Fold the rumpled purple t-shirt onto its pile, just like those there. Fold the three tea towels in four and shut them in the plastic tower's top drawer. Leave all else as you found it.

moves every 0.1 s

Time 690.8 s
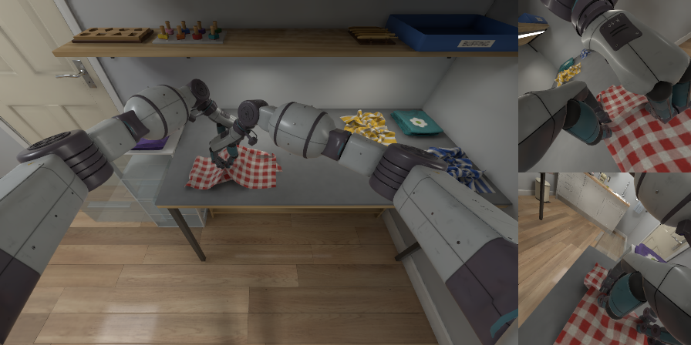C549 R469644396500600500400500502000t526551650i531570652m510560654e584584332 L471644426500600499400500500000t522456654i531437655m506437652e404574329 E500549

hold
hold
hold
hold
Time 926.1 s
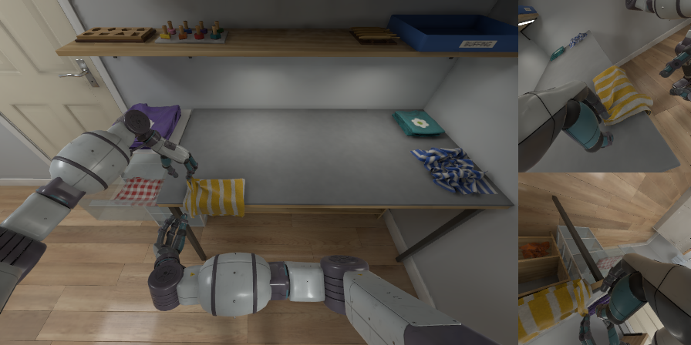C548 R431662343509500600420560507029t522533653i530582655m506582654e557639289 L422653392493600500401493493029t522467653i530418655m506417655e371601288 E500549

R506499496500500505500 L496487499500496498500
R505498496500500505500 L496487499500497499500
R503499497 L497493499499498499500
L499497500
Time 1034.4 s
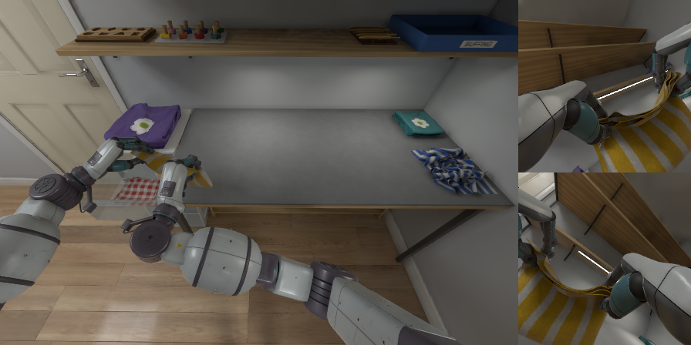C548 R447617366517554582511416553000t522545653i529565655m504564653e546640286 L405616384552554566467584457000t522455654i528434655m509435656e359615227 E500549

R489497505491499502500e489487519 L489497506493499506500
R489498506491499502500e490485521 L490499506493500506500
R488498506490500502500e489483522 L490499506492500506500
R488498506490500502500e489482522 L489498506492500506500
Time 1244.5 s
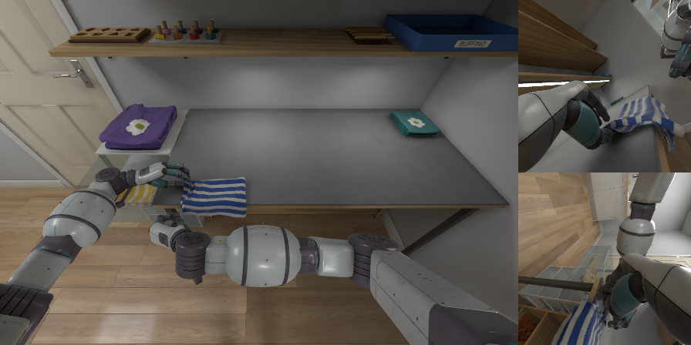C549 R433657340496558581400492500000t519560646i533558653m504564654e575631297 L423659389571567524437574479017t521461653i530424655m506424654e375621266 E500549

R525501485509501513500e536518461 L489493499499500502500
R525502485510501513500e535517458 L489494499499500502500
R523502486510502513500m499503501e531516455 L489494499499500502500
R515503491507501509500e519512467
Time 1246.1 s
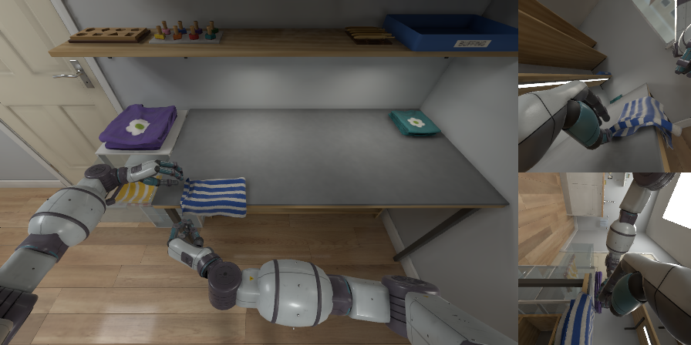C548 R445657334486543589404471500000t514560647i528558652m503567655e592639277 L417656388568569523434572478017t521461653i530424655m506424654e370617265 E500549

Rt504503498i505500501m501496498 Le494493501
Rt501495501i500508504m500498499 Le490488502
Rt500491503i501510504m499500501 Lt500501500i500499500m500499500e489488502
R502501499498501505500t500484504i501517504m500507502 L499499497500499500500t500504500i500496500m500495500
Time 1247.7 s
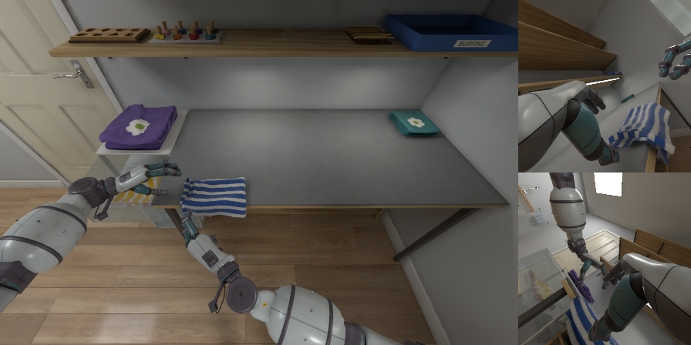C548 R452658333465544583445419520104t521495653i530618657m505621655e595649244 L415650378567565535442576470095t521499653i530384655m506385655e361615246 E500549

R508501501497503516500 L498496492501496498500t500511500i500490500m500489500e498502484
R507501500496503517500 L498494492501496499500e496498485
R507502500496503517500 L499496491500497499500e494496485
R507501501496503516500 L499495490501497498500e494496484
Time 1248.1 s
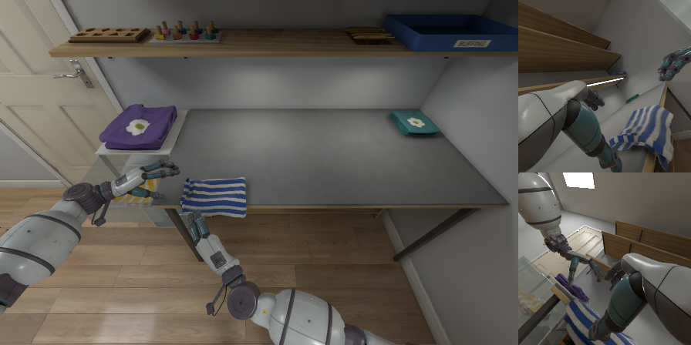C548 R455658334458539582467409527104t521495653i529620654m506620654e595649244 L414648375566563540445577468116t521510653i530374655m506374655e359614239 E500549

R509504501496503515500 L500499488501496498500
R511504502499504512500 L504501484503493496500
R513505502503506507500 L508504479505490494500
R514508502506507503500 L511509473507487493500
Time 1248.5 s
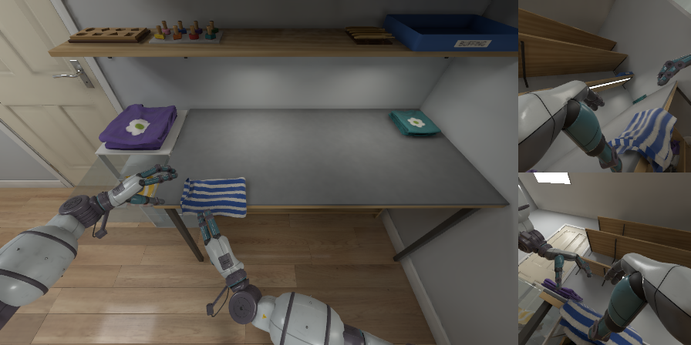C549 R460660334456533584485406530105t521495653i529621654m506620654e595649243 L416648368565558548453581466116t521510653i530374655m506374655e361617227 E500549

R515508503507508502500 L511509471508486493500e530529447
R516509503506508502500 L512510469507486492500e537529447
R516509504506507502500 L512510470507487492500e546531449
R516509504506507503500 L513512472508487492500e555532453
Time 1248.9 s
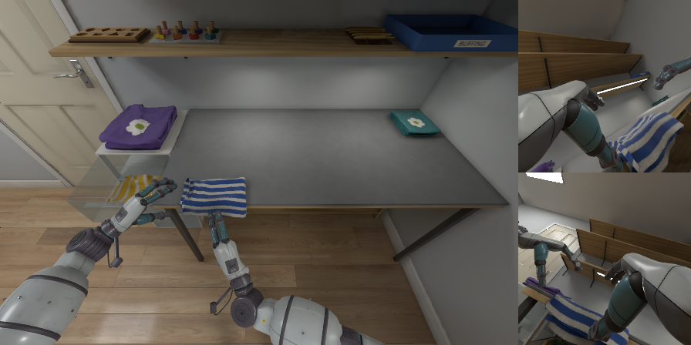C548 R467662336464524590491403522105t521495653i529621654m506620654e594649242 L420651357559546566469589467116t521510653i530374655m506374655e376629205 E500549

R516510504506507503500 L514514474508486492500e560531458
R514509505505507502500 L515515479508486493500e565530466
R513510507505505501500 L514519484509486495500e570528475
R511509507504504501500 L515520489510487496500e572526485
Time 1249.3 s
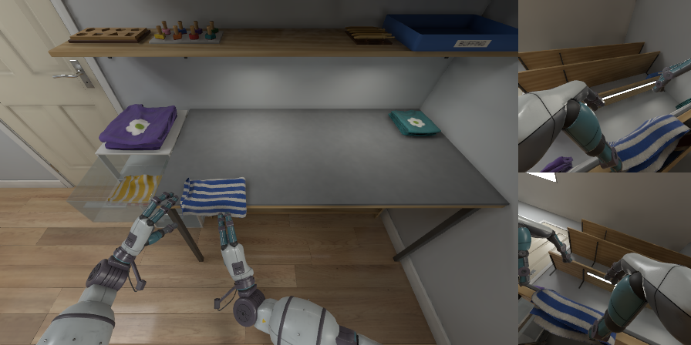C548 R474666338471515595496401514105t521495653i529621654m506620654e592650243 L426657348548531582483595473116t521510653i530374655m506374655e403642190 E500549

R511510508504504501500 L516523492510487496500e572523493
R510511507503504501500 L516524493510487495500e570520499
R510509508504504500500 L516523494510487495500e567515503
R510509507504504500500 L515523494510486496500e564512507
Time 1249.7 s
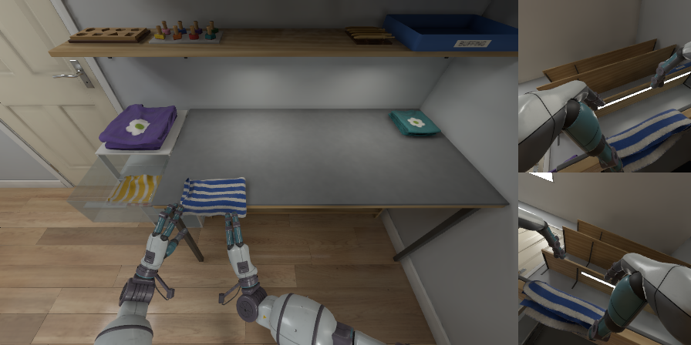C548 R478670341476509597498400509105t521495653i529621654m506620654e590651244 L431666345532515593494599486116t521510653i530374655m506374655e433650189 E500549

R510509507504504501500 L516523494510486496500e554508509
R507508505 L512517496507491497500e533504507
R503502503 L505507499503496499500e512501504
R500500501
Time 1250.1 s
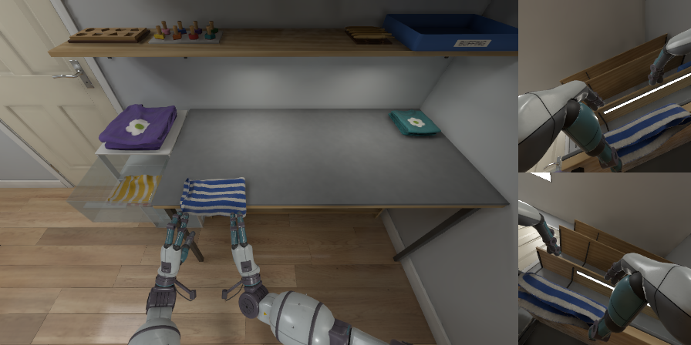C549 R481672343479505598499400505105t521495653i529621654m506620654e588651245 L435672343519504598499600496116t521510653i530374655m506374655e448652192 E500549

hold
hold
hold
hold
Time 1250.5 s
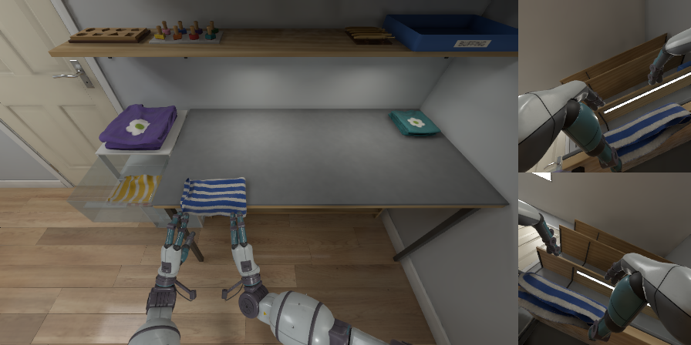C548 R481673344479505598499400505105t521495653i529621654m506620654e588651245 L435673343519505598499600496116t521510653i530374655m506374655e448652192 E500549

hold
R500501505t500499500i500501500m500502500 L501502505t500502499i500497499m500497500
R500502509t500497500i500503500m500503500 L503504510
R499503512 L504505512
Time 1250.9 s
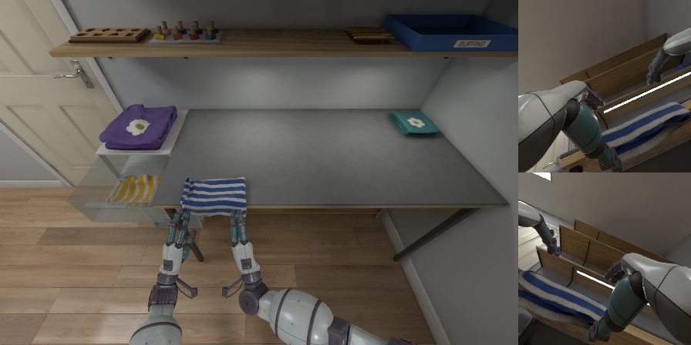C548 R481673346479505598499400505109t521493653i530623654m506622654e588651246 L436674346519504598499600496119t521512652i530373654m506371655e448653194 E500549

R499504512 L503506512
R499503512 L503506512t500501500
R500502513 L503505513
R500501517 L502503517
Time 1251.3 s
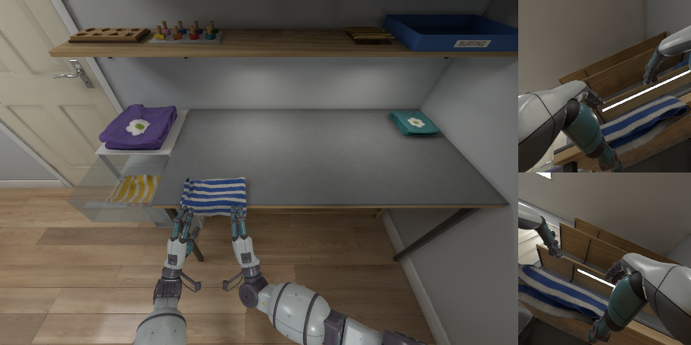C548 R481674352479505598499400505110t521492653i530624654m506623654e585651249 L438676351519504598499600496119t521513652i530373654m506371655e449654200 E500549

R500501521 L500501522
R499501523 L500500525
R499500524 L500501525e506503523
R500500523 L500500524e506503524
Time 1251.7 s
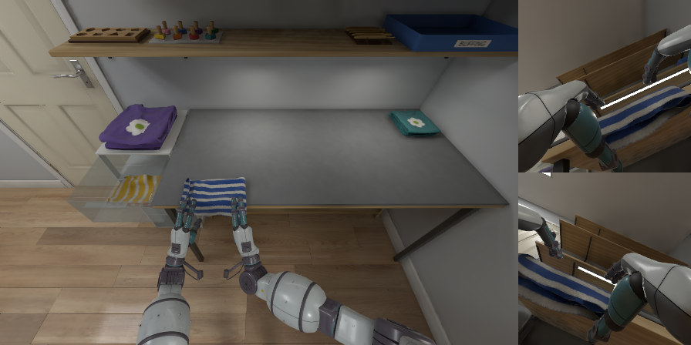C549 R481674362479505598499400505110t521492653i530624654m506623654e583650255 L438676362519504598499600496119t521513652i530373654m506371655e450656209 E500549

R501500523 L500499524e502503523
R501500523 L500500525e498502522
R500499522 L500500523
R500497515 L500495515
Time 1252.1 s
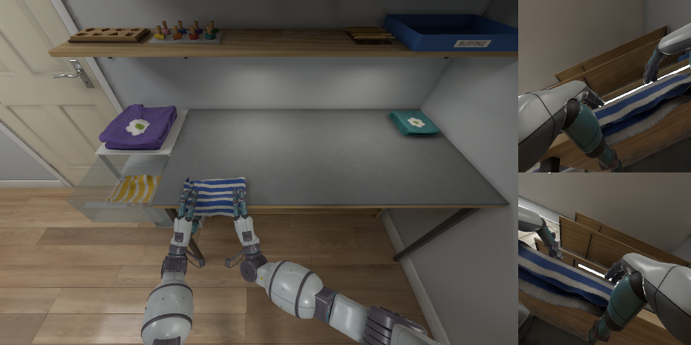C549 R481674371479505598499400505110t521492653i530624654m506623654e580649261 L437676372519504598499600496119t521513652i530373654m506371655e450657219 E500549

R500496505 L500492504
R500494499 L500490499
R500493498 L500489499
R500494499 L500489500
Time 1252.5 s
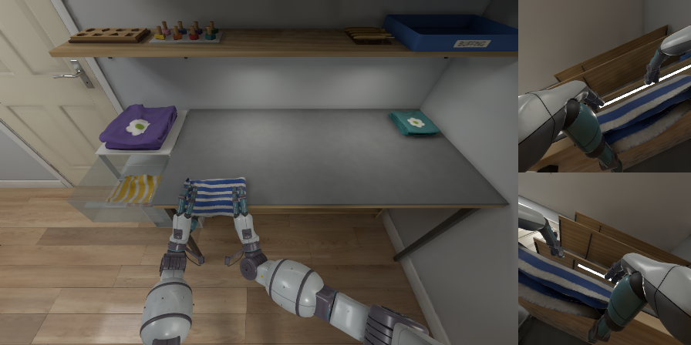C548 R481672371479505598499400505110t521492653i530624654m506623654e580649262 L437671372519505598499600495119t521513652i530373654m506371655e450657219 E500549

R500495501 L500491500
R500496501 L500495500
hold
R500500499
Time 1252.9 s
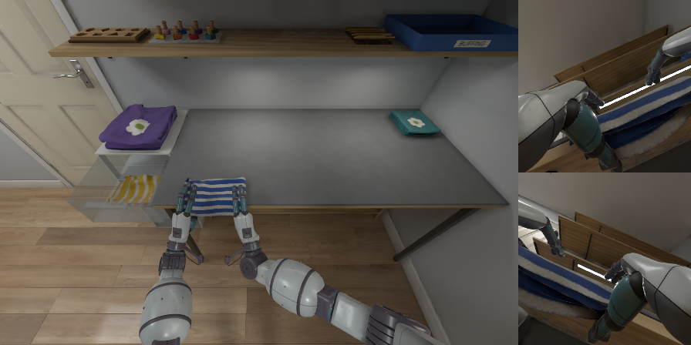C548 R481671371480506598499400505110t521492653i530624654m506623654e581649261 L437670372519505598499600495119t521513652i530373654m506371655e451657218 E500549

hold
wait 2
R500497499 L500496499
R500493497 L500493497e497499493
R500491496 L500492496
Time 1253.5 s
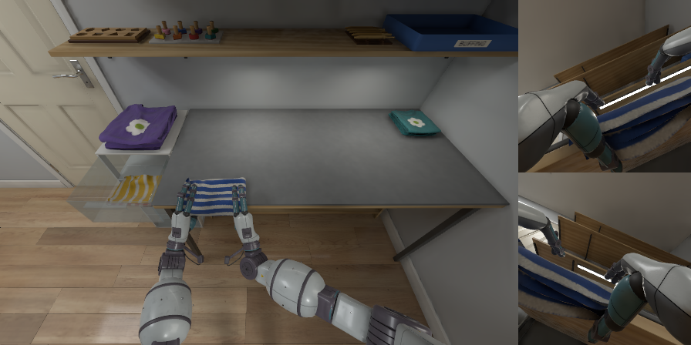C549 R481669371479505598499400505111t521492653i530624654m506623654e582649261 L437668371519505598499600496119t521513652i530373654m506371655e450657216 E500549

R500493495 L500493495
R500495492 L500494492
R501498489 L500498487
R500499487 L500500484
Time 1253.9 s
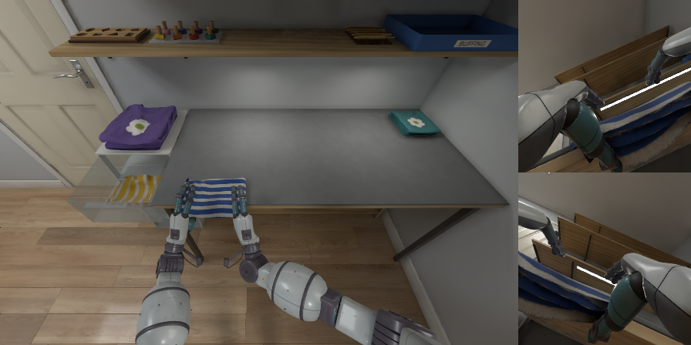C549 R481667367479506598499400506111t521492653i530624654m506623654e584649259 L437666368519505598499600495119t521513652i530373654m506371655e451656212 E500549

R500499487 L500498484e499498485
R500500486 L500499485e492498483
R500500487 L500500486e493498485
R499500492 L500500491
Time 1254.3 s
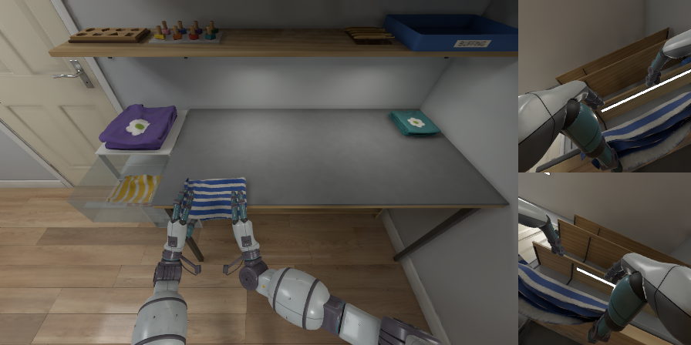C548 R481667362479506598499400506111t521492653i530624654m506623654e586649255 L437666361519505598499600495119t521513652i530373654m506371655e449655205 E500549

R500499498
hold
hold
hold
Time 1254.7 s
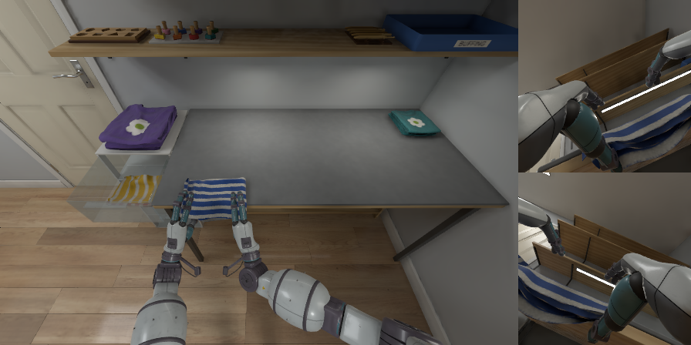C549 R481667361480505598499400505111t521492653i530624654m506623654e586649255 L437666361519505598499600495119t521513652i530373654m506371655e449655205 E500549

hold
Rt500502500i500499500m500498500 L500500499t500495501i499500500
R500500499t500506500i500495500m500495500 L500500498t500492501i500503500m500504500
Rt500509500i500492500m500492500 L500500498t500489501i500507500m500507500
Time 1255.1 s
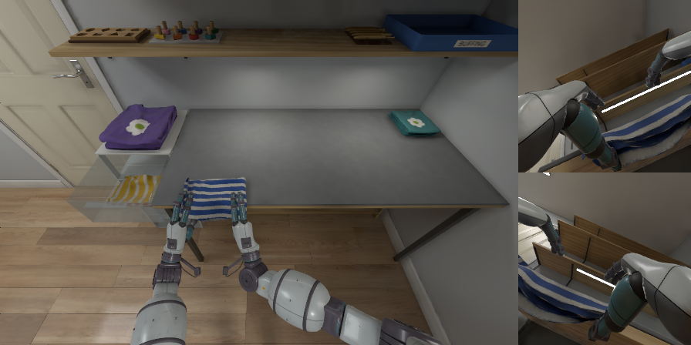C549 R481667361479505598499400505103t522497653i529620655m506619654e586649255 L437666360519505598499600496112t521507653i530376655m506373655e449655204 E500549

Rt500510500i500490500m500490500 L500500498t500489500i500509500m500510500
R500500499t500510500i500490500m500489500 L500500498t500489500i500509500m500510500
Rt500510500i500490500m500489500 L500500498t500490500i500510500m500511500
R500501498t500511500i500490500m500489500 L500500498t500490500i500510500m500511500
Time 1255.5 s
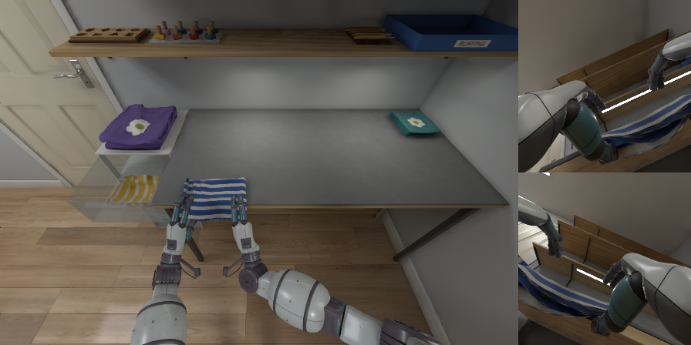C548 R481667361479505598499400505077t522509653i529607655m506605654e586649255 L437666359519505598499600496085t521493653i530389655m506387655e450655204 E500549

Rt500511500i500490500m500489500 L500501498t500489500i500510500m500511500
R500500499t500511500i500489500m500489500 L500501498t500489500i500510500m500510500
R500500499t500510500i500489500m500490500 L500500498t500490500i500511500m500510500
Rt500509500i500489500m500490500 L500500498t500491500i500511500m500511500e495499496
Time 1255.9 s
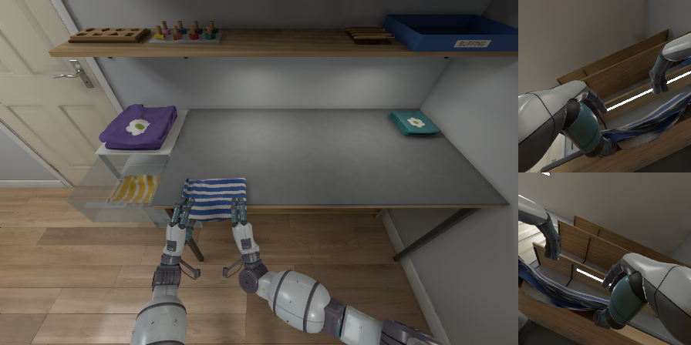C548 R481667360479505598499400505050t522522653i529593655m506592654e586649254 L437666359519505598499600496059t521480653i530402655m506400655e450655203 E500549

R500500498t500509500i500489500m500489500 L500500498t500492500i500511500m500511500e491499496
Rt500509500i500489500m500490500 L499500498t500492500i500511500m500511500
R500500499t500509500i500495500m500496500 L499500498t500491500i500511500m500511500
Rt500499500i500499500m500501500 L500501498t500491500i500506500m500507500
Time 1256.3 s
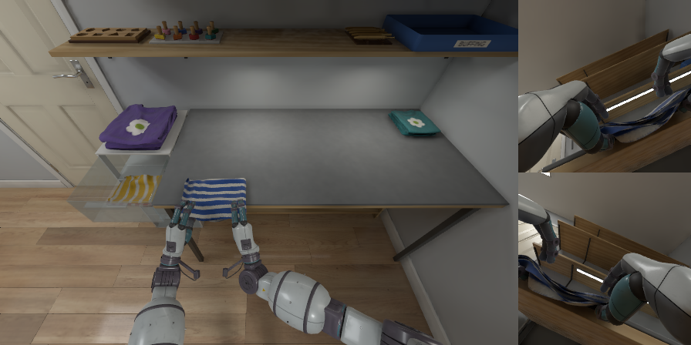C548 R481667360479505598499400505029t522532653i529582655m506582654e586649254 L437666358519505598499600495035t521470653i530416655m506414655e447655202 E500549

R500501499t500507498i500493498m500497499 Lt500497500i500505500m500505500
Rt499500500i500498500m500499500 L500500499t500497500m500504500
R500500499t500503500m500498500 L500500499t500498499i500503499m500502499
Rt500504500i500499500 L500500498t501489498i500507498m500504499
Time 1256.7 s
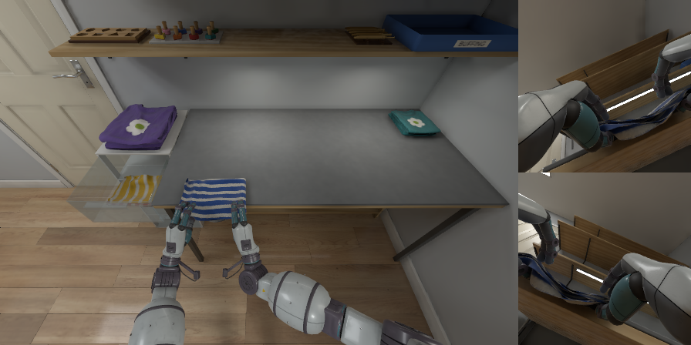C548 R481667359479505598499400505026t521534653i529580654m506581654e586650254 L437666357519505598499600496026t521466653i529420654m506419654e448655201 E500549

R500500499t501516496i500490497m500495498 Lt500498500i501500500m500501500
Rt500501500i501501500m500500501 L500500499t500497500i500502500m500501500
R500500499t500502500i500499500m500499500 Lt499503501i500497501m500499500
R500500499t499493502i500506502m500502501 L500500499
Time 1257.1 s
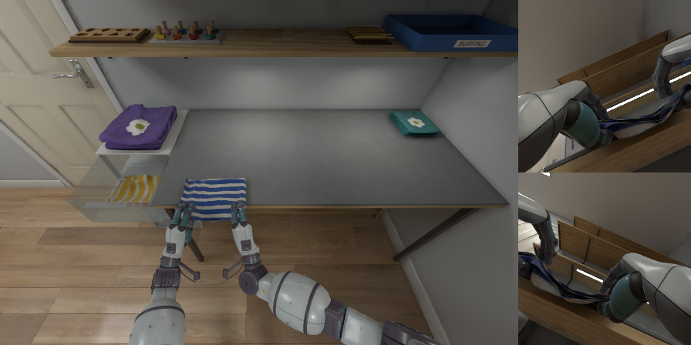C548 R481667359479505598499400505017t522540652i530577654m506579654e586650254 L437666357519505598499600496022t521463653i530421654m506420654e448655201 E500549

L500500499
R500501499t500496501 L500500498t500501500
hold
R500500499
hold
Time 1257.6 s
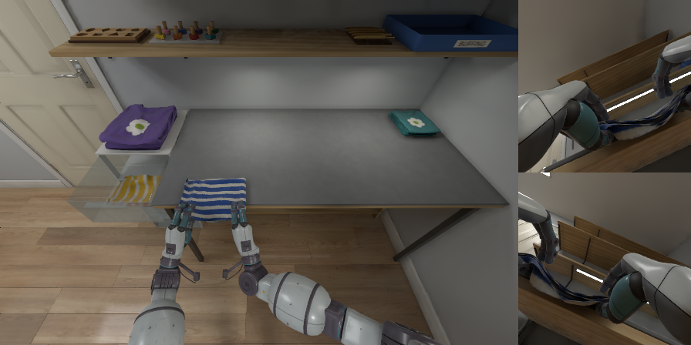C548 R481667358479505598499400505024t521536653i530580655m506580654e586650253 L437666356519505598499600496024t521464653i530420655m506419654e448655200 E500549

hold
L500501500
hold
L500500500
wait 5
Rt500504500i500496500m500497500 L500501499t500504500i500496500m500496500
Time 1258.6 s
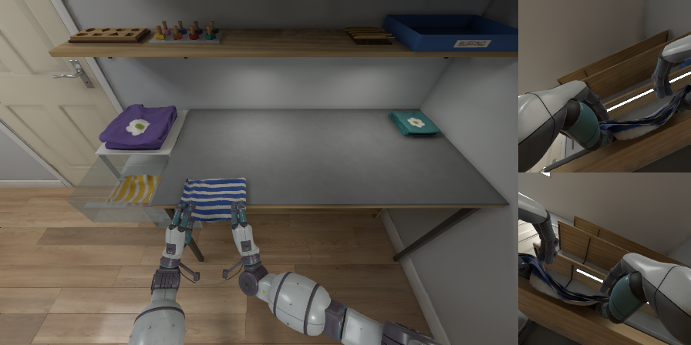C548 R481667358479505598499400505024t521536653i530580655m506580654e587650253 L437666356519505598499600496024t521464653i530420655m506419654e448654200 E500549

Rt500505500i500495500m500496500 L500501498t500507500i500492500m500493500
Rt500505500i500494500m500496500 L500501497t500510500i500490500m500490500
Rt500504500i500494500m500496500 L500501497t500511500i500489500m500490500
Rt500504500i500494500m500496500 L500501497t500511500i500489500m500489500
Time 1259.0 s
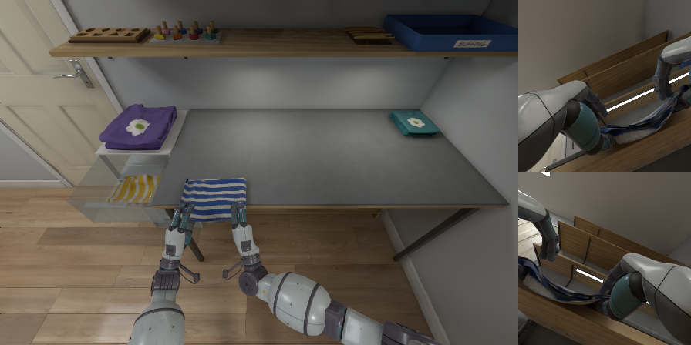C548 R481667358479505598499400505013t522541653i530573655m506575654e586650253 L437667355519505598499600496045t521474653i530409655m506409654e448654200 E500549

R500501500t500504500i500494500m500496500 L500501497t500511500i500489500m500489500
Rt500504500i500494500m500496500 L500501497t500511500i500490500m500489500
Rt500504500i500494500m500495500 L500502497t500511500i500490500m500490500
Rt500505500i500493499m500495500 L500501497t500511500i500489500m500490500
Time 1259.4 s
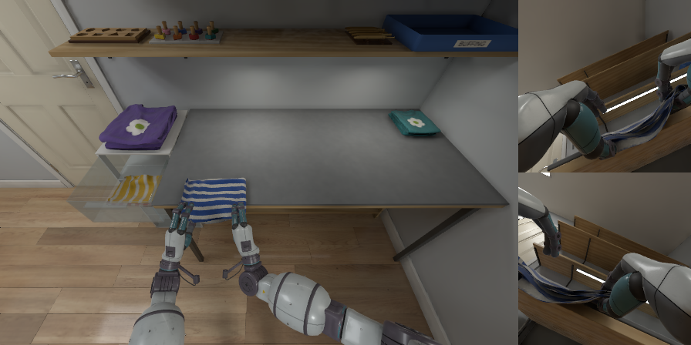C548 R481668358479505598499400505003t522545654i530567656m506570654e586650253 L437667354519505598499600496073t521488653i530396655m506395654e449654199 E500549

Rt500506500m500495500 L500501497t500511500i500489500m500489500
Rt500503499m500495500 L500501498t501511500i500489500m500489500
Ri500496499m500494500 L500501498t501511500i500490500m500489500
Rm500493499 L500502498t500511500i500490500m500489500
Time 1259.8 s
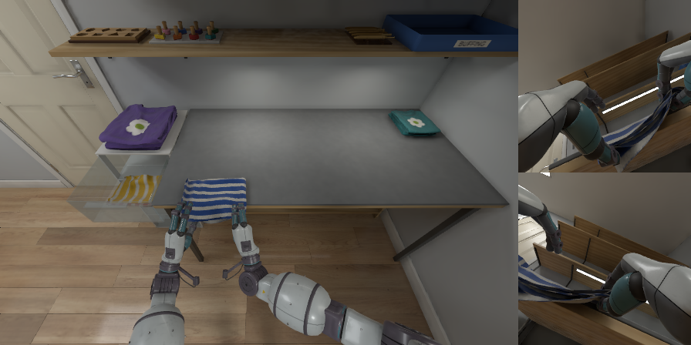C548 R481668358479505598499400505002t522543654i530565656m506566656e586650253 L437668353519505598499600496101t522503653i530381655m506381654e449654198 E500549

Rt500513497i500492497m500497498 L500502497t500509499i500492499m500491500
Rt502528491i499483493m500494495 L500503497i500495499m500494500
Rt504541483i498474488m501489493 L500503498
Rt505543480i498471486m501486492 L500503498e496500498
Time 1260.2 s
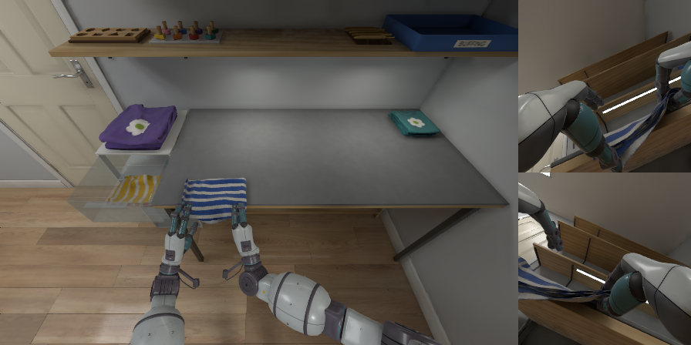C548 R481668358479505598499400505000t522545654i530565656m505566655e586650253 L437669352519505598499600496119t521511652i530372654m505372654e449654198 E500549

L500502498t500501500
L500502498
L500502498
L500503498
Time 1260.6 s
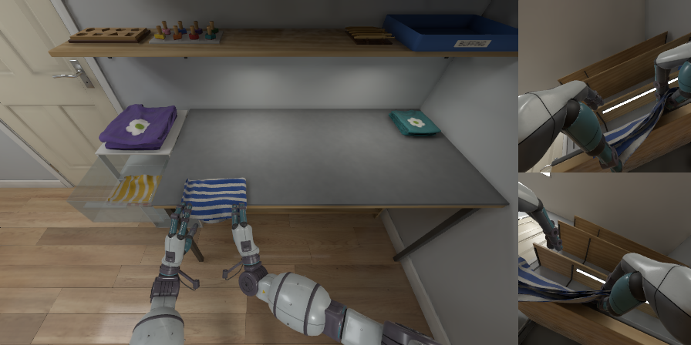C548 R481667358479505598499400505000t521545654i530565656m504566655e586650253 L437670351519505598499600496119t521512652i530372654m505372654e448654197 E500549

L500503498
L500502498
L500502497
L500503499
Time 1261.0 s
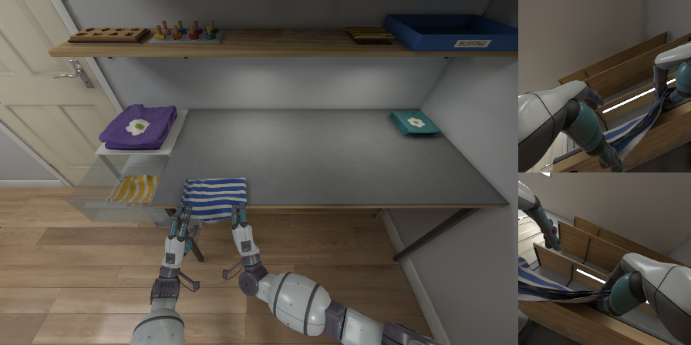C548 R481667358479505598499400505000t521545654i530565656m504566655e587650253 L437671350519505598499600496119t521512652i530372654m505372654e449654196 E500549

L500504500
L500504501
L500504501
L500504501
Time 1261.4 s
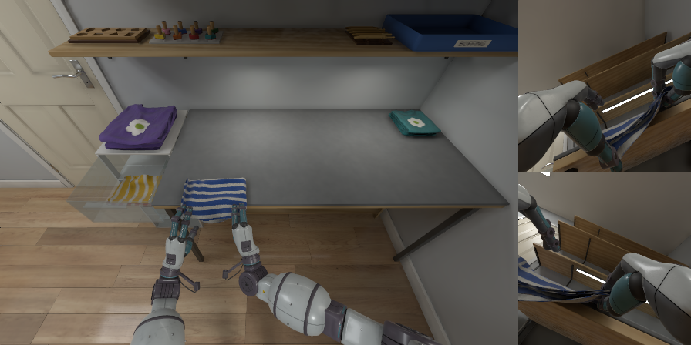C548 R481667358479505598499400505000t521545654i530565656m504566655e586650253 L437672350519505598499600496119t521512652i530372654m505372654e449654197 E500549

L500504501
L500504501
L500504501
L500504501
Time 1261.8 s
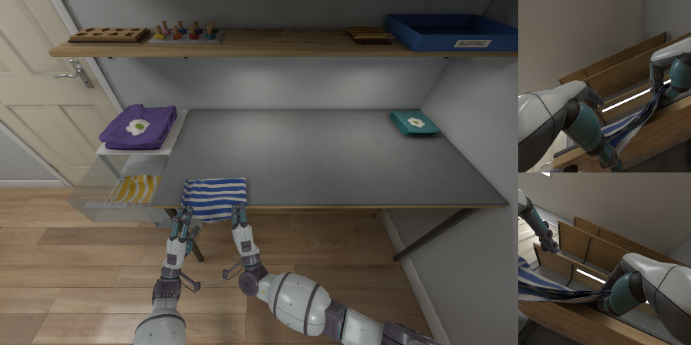C548 R481667358479505598499400505000t521545654i530565656m504566655e586650253 L437674350519505598499600496119t521512652i530372654m505372654e449654198 E500549

L500504501
L500504501
L500504501
hold
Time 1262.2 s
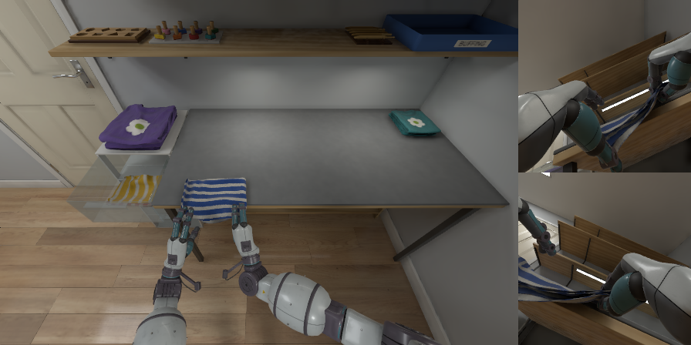C548 R481667358479505598499400505000t521545654i530565656m504566655e586650253 L437676351519504598499600496119t521512652i530372654m505372654e449654200 E500549

L500501500
hold
hold
L506500508e498501505
L512500515e496502509
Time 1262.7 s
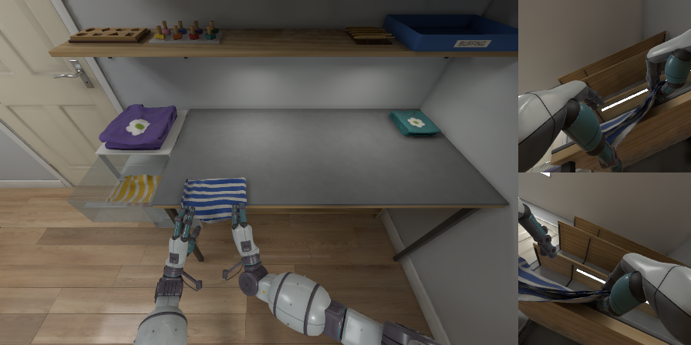C548 R481667358480505598499400505000t521545654i530565656m504566655e586650253 L439676353519504598499600496119t521512652i530372654m505372654e449654200 E500549

L515500518e499502513
L514501517e503502513
L510499518e505502515
L504500519e507503517
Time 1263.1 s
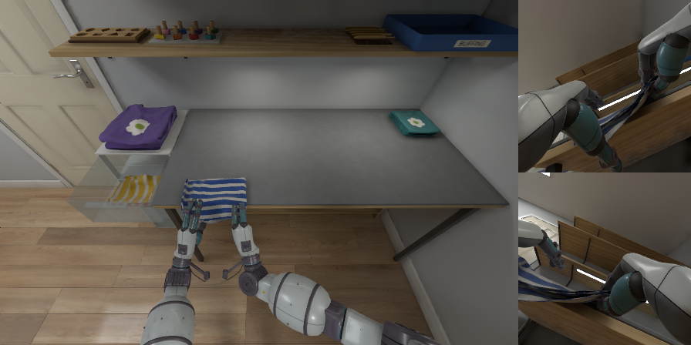C548 R481668358480505598499400505000t521545654i530565656m504566655e586650253 L444676361519504598499600496119t521512652i530372654m505372654e449656207 E500549

L501499519e506502518
L501499518e502502516
L501496511
L500495503
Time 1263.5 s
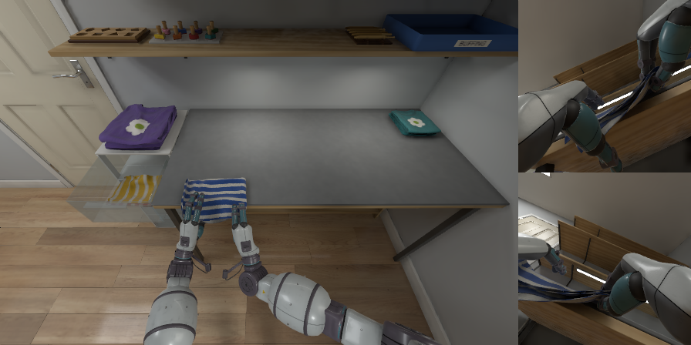C549 R481668358479506598499400505000t521545654i530565656m504566655e586650253 L444675366519505598499600496119t521512652i530372654m505372654e451656213 E500549

L500492499
L500492499
L500493498
L499494496
